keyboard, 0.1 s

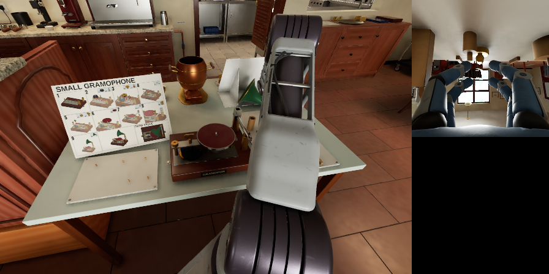R 334 508 540, 23 57 -79, 96 1 28, 31, tips 19 -24 147, 18 23 147, -18 24 146, -18 -23 146. Base. Head -41 42. Camera 569, 0 67 74, 100 0 0

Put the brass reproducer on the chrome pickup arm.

> f2 s2
